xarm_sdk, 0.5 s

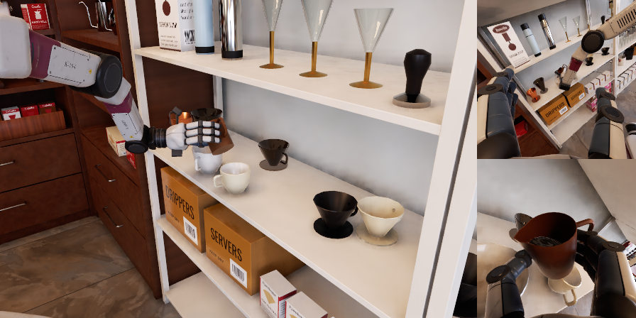R 647 -463 138, 23 -97 -3, -76 -20 62, 59, tips 0 -43 145, 23 33 147, 0 34 147, -23 36 146. L 460 119 404, 30 -95 -8, -88 -24 -41, 126, tips 0 76 145, 23 -74 147, 0 -74 147, -23 -74 147. Camera -433 -729 535, 91 17 -39, 17 -99 -2
right.set_servo_cartesian([647.3, -462.6, 138.0, 92.5, -51.4, 11.2])
right.set_gripper_position(401)
right.move_thumb(0.0, -42.9, 144.7)
right.move_index(23.0, 32.9, 146.5)
right.move_middle(0.0, 34.2, 146.7)
right.move_ring(-23.0, 35.7, 146.4)
left.set_servo_cartesian([460.1, 119.1, 404.0, -100.7, -65.2, -152.7])
left.set_gripper_position(850)
left.move_thumb(0.0, 75.8, 144.9)
left.move_index(23.0, -74.1, 146.5)
left.move_middle(0.0, -74.1, 146.5)
left.move_ring(-23.0, -74.1, 146.5)

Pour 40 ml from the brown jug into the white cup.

right.set_servo_cartesian([647.4, -462.8, 146.3, 86.3, -44.4, 15.6])
right.set_gripper_position(303)
right.move_thumb(0.0, -16.7, 139.7)
right.move_index(23.0, 20.1, 144.4)
right.move_middle(0.0, 20.3, 144.4)
right.move_ring(-23.0, 22.8, 144.3)
left.set_servo_cartesian([459.7, 119.2, 404.3, -100.7, -65.2, -152.7])
